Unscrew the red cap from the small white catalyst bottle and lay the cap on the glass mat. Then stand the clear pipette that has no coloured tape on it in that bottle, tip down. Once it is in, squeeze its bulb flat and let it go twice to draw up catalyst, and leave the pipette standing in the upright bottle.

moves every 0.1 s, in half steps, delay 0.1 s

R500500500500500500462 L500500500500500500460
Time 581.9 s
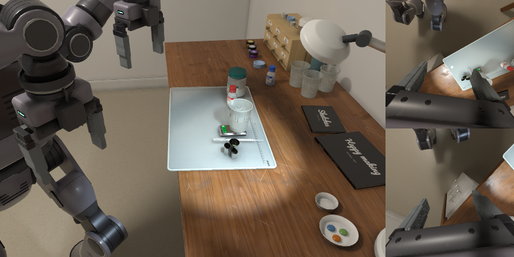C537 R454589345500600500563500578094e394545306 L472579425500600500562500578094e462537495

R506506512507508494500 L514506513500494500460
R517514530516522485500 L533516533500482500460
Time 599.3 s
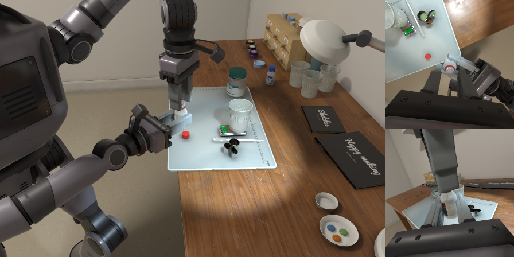C537 R497616418573500569569500427029e403619332 L494605415500600500450500413036e472536482

hold
L500500500500500500476
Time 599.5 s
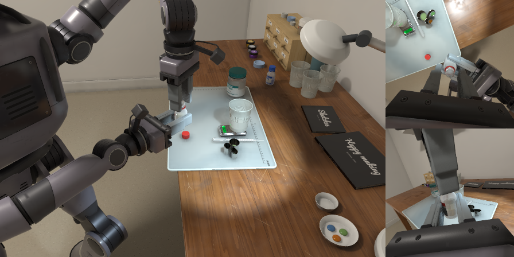C537 R497616418573500569569500427029e403619332 L494605415500600500450500413036e473536482

hold
hold
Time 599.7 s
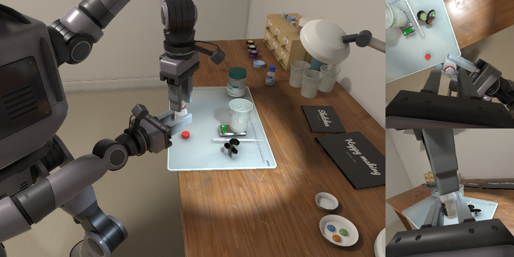C537 R497616418573500569569500427029e403619332 L494605415500600500450500413036e473536482

hold
hold
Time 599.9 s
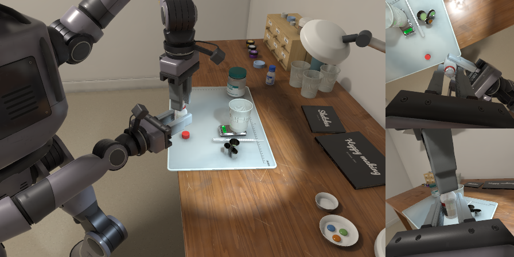C537 R497616418573500569569500427029e403619332 L494605415500600500450500413017e473536482

hold
hold
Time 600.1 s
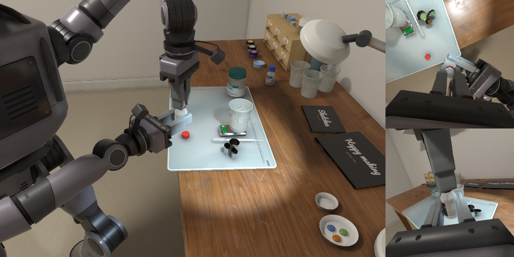C537 R497616418573500569569500427029e403619332 L494605415500600500450500413017e473536482

L500500500500500500495
hold
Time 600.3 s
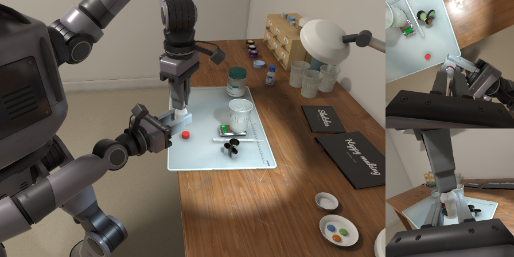C537 R497616418573500569569500427029e403619332 L494605415500600500450500413016e473536482

hold
R500500500500500500523
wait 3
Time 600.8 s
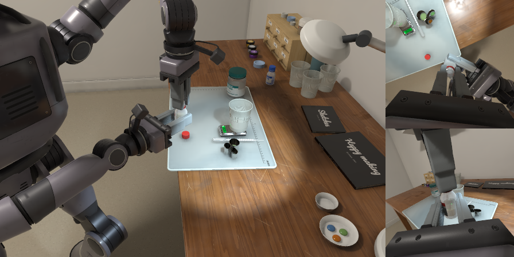C537 R497616418573500569569500427035e403619332 L494605415500600500450500413016e473536482

hold
hold
R491500491 L514500513
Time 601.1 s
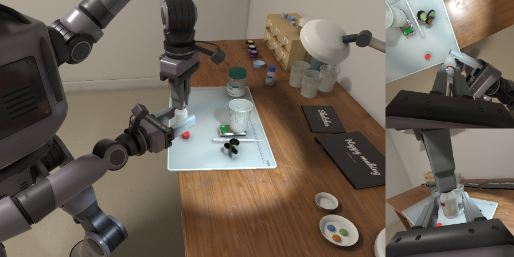C537 R497616418573500569569500427052e403619332 L494605415500600500450500413017e473536482

R474500475 L535500539500498500500
R460500459 L553500565500496500500
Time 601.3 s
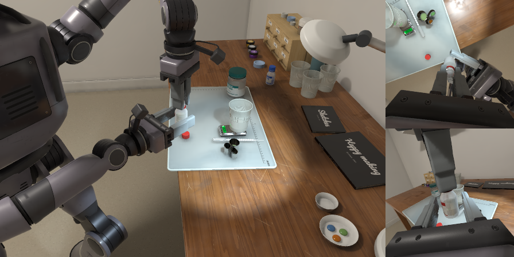C537 R496616417573500569569500427052e403620331 L495605416500600500450500413017e473537483

R451500450e453538455 L559500586500496500500
R452500453 L560500597501494498500
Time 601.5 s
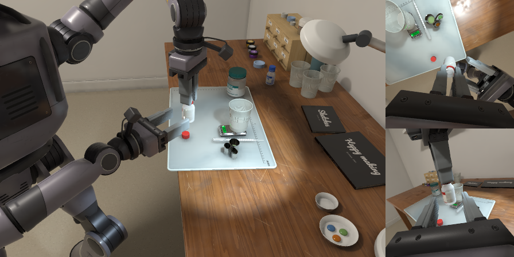C537 R492616413573500569569500427052e399622327 L500605422500600500452500412017e472541488

R458502462498500499500 L558500603503494499500
R472500476 L557500604503494499500
